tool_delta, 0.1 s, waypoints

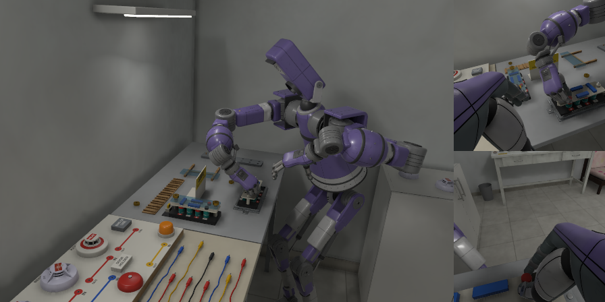R 148 692 1408, 33 83 45, 72 9 -69, 4, tips 15 33 124, 16 61 126, 7 44 67, -10 42 59. L 258 520 1205, 11 91 41, 97 0 -25, 96, tips 15 12 123, 21 -106 124, 4 -106 125, -13 -107 122. Base. Camera 1582, 2 35 94, 100 -5 0

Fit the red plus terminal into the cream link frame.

R500500500500500500505t500496500i500504500m500500500r500499500 L500500500500500500500 B500500500
